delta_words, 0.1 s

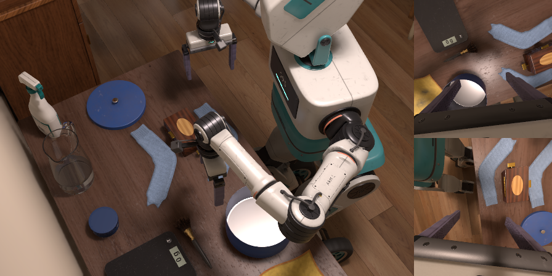R -24 1352 1137, 0 100 0, -96 0 -28, 128. L -21 1352 743, 0 100 0, -28 0 96, 128. Base. Camera 1523, -2 84 55, 100 3 0

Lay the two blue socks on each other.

R left 4 down 12 near 5 cw 1 close 16 L right 1 down 3 away 7 ccw 5 close 7 B500500500
